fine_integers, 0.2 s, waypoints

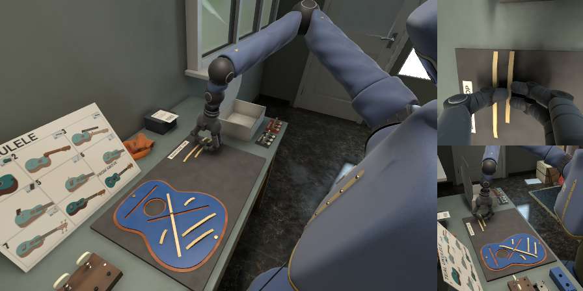R 684 -66 26, 14 3 -99, -96 -23 -14, 1, tips 0 -14 160, 15 10 160, -15 9 161. Base. Camera 171 483 625, 49 -62 -62, -76 -65 6
68370,-6573,2584,-23716,18813,-1289,80,0,-1376,15963,1517,957,16042,-1517,950,16054,0,0,0

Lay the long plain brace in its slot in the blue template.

68386,-6556,2569,-23892,18712,-1290,0,0,-1076,15663,1517,857,15851,-1517,750,15854,-8,-5,2
